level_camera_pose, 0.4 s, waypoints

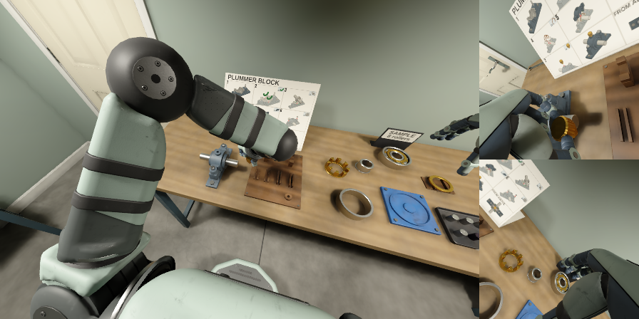R 440 254 220, 0 100 0, 25 0 97, 81, tips 13 -10 103, 18 89 104, 3 90 105, -11 90 102. L 35 454 357, 0 100 -1, 43 -1 -90, 13, tips 14 -21 91, 15 -56 92, 6 -38 53, -8 -36 47. Base. Head 14 52. Camera 597, 0 79 62, 100 0 0
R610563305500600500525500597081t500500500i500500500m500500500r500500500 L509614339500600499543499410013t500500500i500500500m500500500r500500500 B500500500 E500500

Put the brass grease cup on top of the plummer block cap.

L487613351500600499574499433000t500493498i500508496r500501501 B500500501
